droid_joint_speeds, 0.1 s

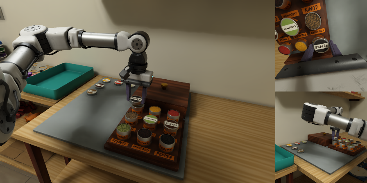R joints -32 102 83 114 76 92 97, 636 -194 965, 0 1 -100, -1 100 1, 52. Torso joints 608. Base. Camera 104 -367 1302, 84 26 -48, 32 -94 5

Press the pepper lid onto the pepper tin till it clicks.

[0.45, 0.07, 0.01, 0.16, -0.06, -0.08, -0.60, 0.68, 0.000, 0.000, 0.000, 0.00]
